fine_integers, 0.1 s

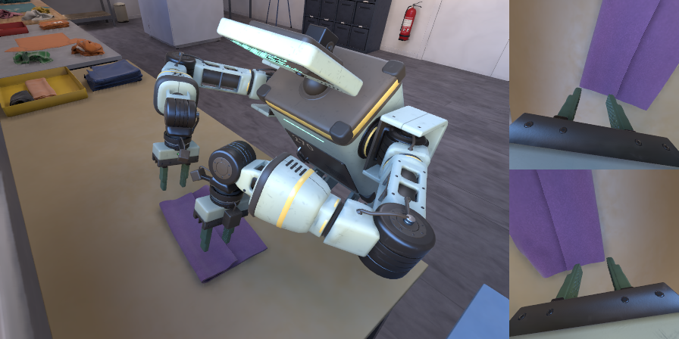R 561 -113 97, 27 1 -96, 96 -3 26, 46. L 568 130 98, 25 -3 -97, -97 -2 -25, 46. Base. Camera 750 516 626, -48 -63 -61, -80 60 0
56079,-11292,9660,21078,20574,2925,4575,56845,13029,9794,-21126,20871,-3037,4642,0,0,0

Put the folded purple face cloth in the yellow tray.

57195,-11181,9847,21591,21195,1707,4575,57489,12987,10073,-21416,21500,-1611,4642,0,-14,-3
